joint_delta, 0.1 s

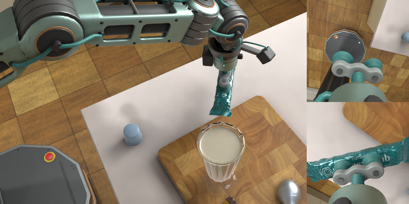R joints 111 2 -3 51 -3 -59 35, 721 -284 988, 2 -2 -100, -59 -81 0, 0. L joints 139 -6 65 91 57 -48 10, 455 -59 1164, 0 0 -100, 0 -100 0, 40. Torso joints 721. Camera 427 -758 1777, 13 53 -84, 91 -41 -11

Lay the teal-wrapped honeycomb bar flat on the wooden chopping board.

R510522521520551505579500
